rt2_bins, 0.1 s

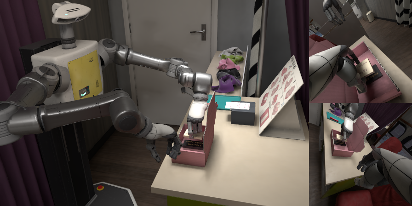R 646 -315 1019, 5 8 -100, 56 82 9, 28, tips 15 29 134, 25 72 135, 7 73 135, -11 73 131. L 642 6 913, 0 -2 -100, -9 100 -2, 31, tips 14 -18 124, 16 -82 123, 7 -48 68, -11 -46 60. Base. Camera 995 -1055 1581, -41 81 -41, 91 42 -7

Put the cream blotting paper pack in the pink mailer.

0 128 128 128 128 128 128 187 128 128 128 128 128 128 128 128 128 128 128 128 128 128 120 128 128 127 216 128 128 128 128 128 128 128 128 128 128 128 128 128 128 128
